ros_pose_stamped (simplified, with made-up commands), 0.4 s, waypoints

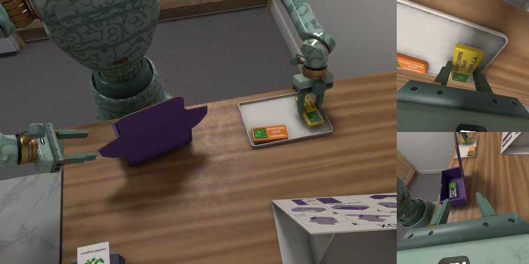R 595 -169 196, -4 82 -57, 100 6 1, 60. L 649 497 33, 36 -7 -93, 16 99 -1, 50. Base. Camera 1046 -54 876, -47 19 -86, 40 92 -2
right_pose: {position: {x: 0.5948, y: -0.1687, z: 0.1960}, orientation: {x: -0.608, y: -0.646, z: -0.320, w: 0.332}}
right_gripper: {position: 0.0597}
left_pose: {position: {x: 0.6488, y: 0.4966, z: 0.0330}, orientation: {x: 0.079, y: 0.979, z: -0.021, w: 0.188}}
left_gripper: {position: 0.0495}
base: {forward: 0.0000, left: 0.0000, turn_left: 0.000}

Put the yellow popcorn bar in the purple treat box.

right_pose: {position: {x: 0.5944, y: -0.1689, z: 0.1962}, orientation: {x: -0.608, y: -0.646, z: -0.321, w: 0.332}}
left_pose: {position: {x: 0.6485, y: 0.4974, z: 0.0647}, orientation: {x: 0.079, y: 0.979, z: -0.021, w: 0.187}}
left_gripper: {position: 0.0469}
base: {forward: 0.0000, left: 0.0001, turn_left: 0.000}
